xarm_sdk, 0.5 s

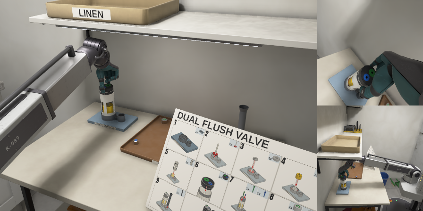R 712 398 163, 0 -2 -100, 76 65 -1, 39, tips 15 7 122, 15 86 122, 6 36 87, -9 32 78, -18 32 70. Base. Camera 119 -657 661, 57 69 -44, 76 -65 -1
arm.set_servo_cartesian([712.4, 398.0, 163.4, -179.6, 0.9, 130.6])
arm.set_gripper_position(358)
arm.move_thumb(14.7, 7.1, 122.2)
arm.move_index(14.9, 86.5, 122.5)
arm.move_middle(6.1, 36.2, 86.6)
arm.move_ring(-8.6, 31.7, 78.0)
arm.move_little(-18.0, 32.2, 70.0)
base.move(0.0, 0.0, 0.0)

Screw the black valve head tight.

arm.set_servo_cartesian([711.8, 399.1, 163.4, -179.8, 0.5, 178.1])
arm.set_gripper_position(318)
arm.move_thumb(15.0, 9.5, 121.2)
arm.move_index(15.8, 82.0, 123.0)
arm.move_middle(6.1, 36.5, 87.1)
arm.move_ring(-8.4, 31.0, 76.8)
arm.move_little(-17.8, 32.6, 71.1)
base.move(-0.1, 0.0, 0.0)
